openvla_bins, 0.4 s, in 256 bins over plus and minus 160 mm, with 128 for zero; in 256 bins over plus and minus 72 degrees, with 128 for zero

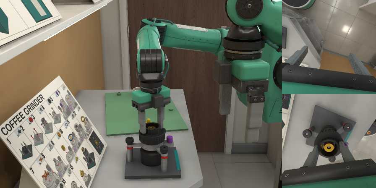R 33 101 1026, 3 94 34, 86 -19 48, 54. L 177 49 608, 3 94 34, 13 33 -93, 110. Camera 1457, -3 -94 -34

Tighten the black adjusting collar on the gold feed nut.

128 128 128 129 150 136 102 128 128 128 128 128 128 255
